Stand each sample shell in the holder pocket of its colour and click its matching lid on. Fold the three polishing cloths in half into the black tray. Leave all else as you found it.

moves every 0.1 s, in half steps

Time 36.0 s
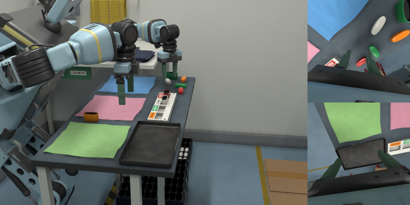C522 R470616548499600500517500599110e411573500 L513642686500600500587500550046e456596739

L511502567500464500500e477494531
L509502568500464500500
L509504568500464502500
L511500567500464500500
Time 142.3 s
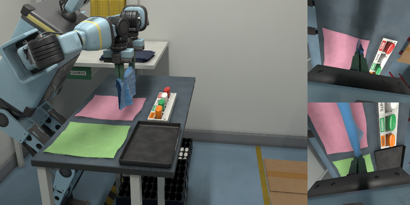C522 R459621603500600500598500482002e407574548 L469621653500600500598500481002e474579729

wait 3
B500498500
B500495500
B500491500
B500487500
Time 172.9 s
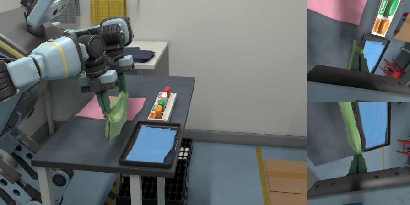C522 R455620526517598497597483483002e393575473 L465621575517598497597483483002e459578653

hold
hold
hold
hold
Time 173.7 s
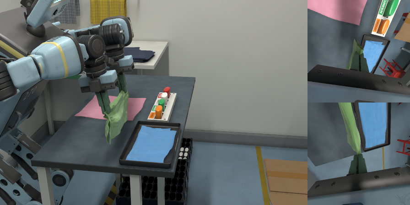C522 R455620526517598497597483483002e393575473 L465621575517598497597483483002e459578653

hold
R510500498500500498500 L508500500500500498500
R520500497499500496500 L520500497501500496500
R532500494499500494500 L532500494500500494500
R541500492498500492500 L539500490498500492500
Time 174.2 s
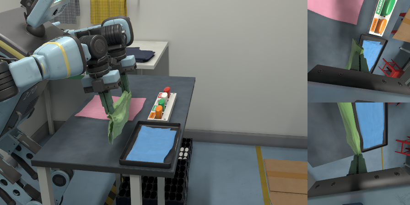C522 R459620526519598496597480483002e394575473 L469620574519598497597480483002e458578653

R551500489498500490500 L547500490498500490500
R555500488497500488500 L551500489498500490500
R557500488499500488500e515498509 L553500489498500490500
R557500488500500490500 L553500489500500490500
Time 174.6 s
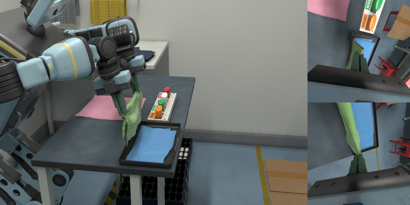C522 R469621524525597495595474483002e398575475 L478620572525597496595475483002e458578651

R557498488498500490500 L552498487499502488500
R555500488497500488500 L555500488497502488500
R555498488497500488500 L553500489498500490500
R555500490500500490500 L553500489498500490500e496498484
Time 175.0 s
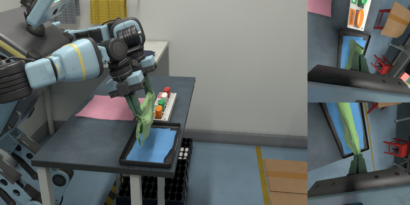C522 R482620521533594494593466484002e403576478 L491620569533594494593467483002e458579648

R555502488500500490500 L553502489498500490500e496496483
R555502488498500490500 L555502488498500490500
R555502490498500490500 L553504489498500490500
R555504490498500492500 L555504490498500492500
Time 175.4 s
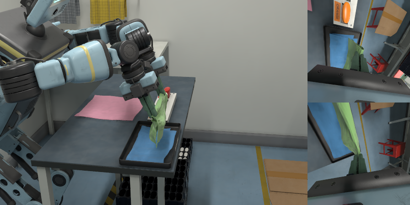C522 R494621519539592493590460484003e408577482 L503621567539592493590460483002e457579644

R555506490498500492500 L555506490498500492500
R555506490498502492500e524498523 L555506488500500492500
R551506491498500492500e522498521 L551506489500500492500
R545502491500500492500e518506516 L545504491498500492500
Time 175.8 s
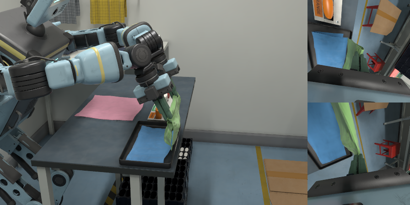C522 R506622517544590492588456484003e413577487 L514622565543590493588456484002e455582637

R533504494 L534504496499500494500
R526502496499500496500 L524502496499500496500
L514502497
hold
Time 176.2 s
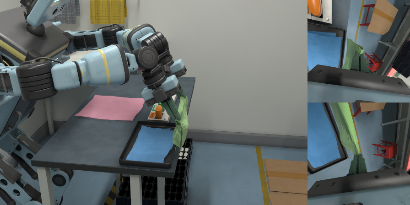C522 R511623516546588492587453485003e416579489 L520623564546589492587453484002e453583634

hold
hold
L500498502
hold
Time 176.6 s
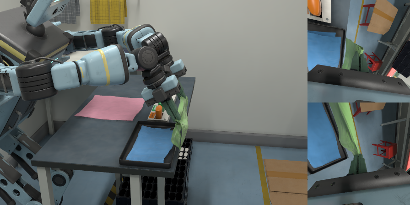C522 R511623516546588492587453485003e416579489 L520623564546588492587453484002e453583634

hold
hold
hold
hold
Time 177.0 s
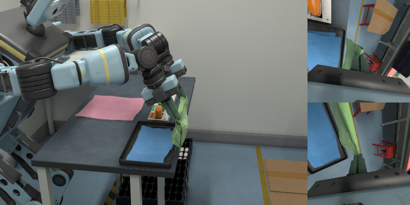C522 R511623516546588492587453485003e416579489 L520622564546588492587453484002e453583634

hold
hold
R506504499500500498500 L504504499500500498500
R510508498499500496500 L510510498499500496500
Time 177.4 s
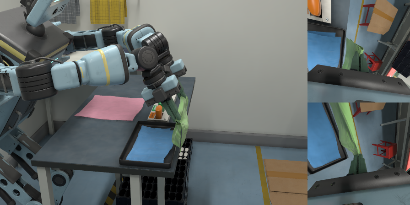C522 R512623515546588492587453485003e416579489 L520623564546588492587453484002e453583634

R512516497499500494500 L512518497499500494500
R509522496500500494500 L509524496499500494500
R503530497 L501528498
R494534500500500498500 L492532502
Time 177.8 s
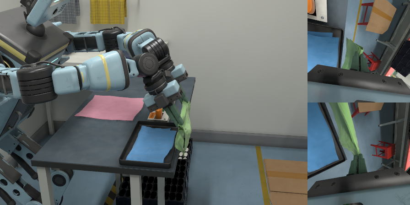C522 R513628515549587492585450485003e416582488 L522627563549587491585450484002e454586634

R486532503 L484532504
R481528505500500502500 L481530505499500502500
R474524504 L474526504
R470524505501500504500 L471522507501500504500
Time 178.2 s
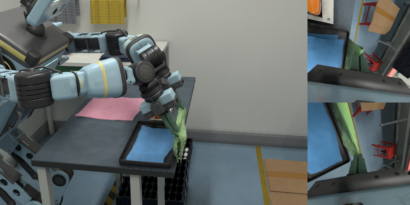C522 R509634516549587492586450485003e414584486 L518634564549587491586451485002e456589639

R470522505 L468520506e507496519
R470520505501500504500 L470520505501500504500
R470520503 L470520505501500504500
R470518505501500504500 L468520506501500504500
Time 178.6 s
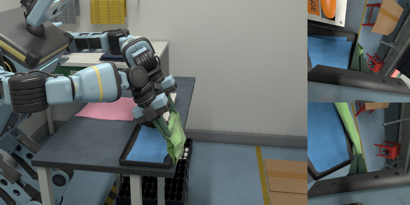C522 R503638517547588492587453485003e411586482 L511638565546588491587453484002e458589642

R470520505e489498488 L469520508501500504500
R470520505501500504500 L470520505
R470520505 L470520505500500502500
R468520506 L468518506500500502500
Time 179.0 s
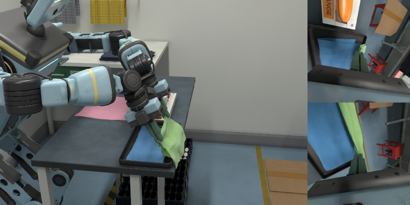C522 R496642518545589493588455484003e408586480 L505642567545589492588454484002e459590646

R468520506499500502500 L468520506501500504500
R470520505 L468520506
R470520505500500502500 L471520507
R470520505500500502500 L471518507500500502500
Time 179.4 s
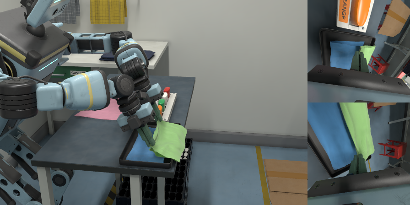C522 R490647519544590492588456485003e405587477 L498647568543590492588456484002e459592648

R470518505501502504500 L468518506
R468518506 L468518504500500502500e501500506
R468518506 L468518506
R468516504 L468514506500500502500
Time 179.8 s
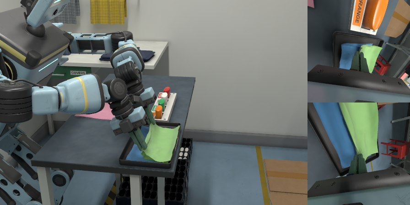C522 R483651520542590492589457484003e402589475 L491651569542590492589457484002e460593650

R470514505 L470514505
R474512504 L472512505
R480510503 L479510505
R486506503 L486506503
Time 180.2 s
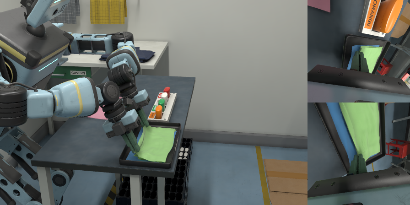C522 R477653521542590492589457484003e399590473 L486653570542591492589458484002e460594651

R492504502 L492502502
hold
L500500500
hold
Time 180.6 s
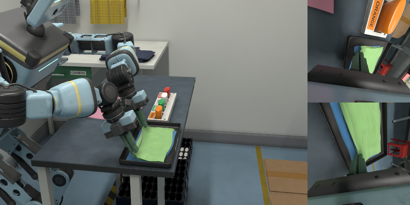C522 R476654522542590492589457484003e399591473 L485653570542591493589458484002e460594652

R500498500500498500516 L500500500500500500516
R498498500e498494499
R496498499e500492502 L498498500500498500500
R494494500500500502500 L496494501
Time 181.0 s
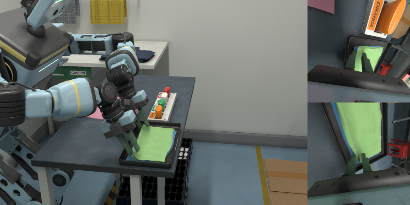C522 R476653522542591493589457484019e399590473 L485653570542591493589458485018e460595652

R494486501 L494486500
R492480502 L492480500
R490472502 L490472502
R490464502 L490466502
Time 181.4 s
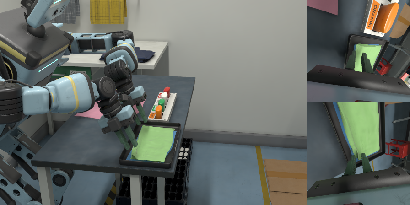C522 R474648522541591493589458484019e397588472 L483648571542591493589458485018e460592652

R490460502 L490460502e499474502
R492458500 L492458502e498470507
R494460501 L496460501
R496476501 L498476500
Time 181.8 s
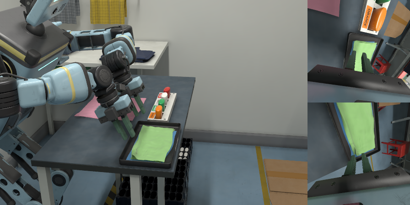C522 R472640522541591493589458484019e396584472 L481640571542591493589458485018e460587653

hold
hold
hold
R495502514 L495502514500500502500
R489502530501500504504 L489502532501500504504
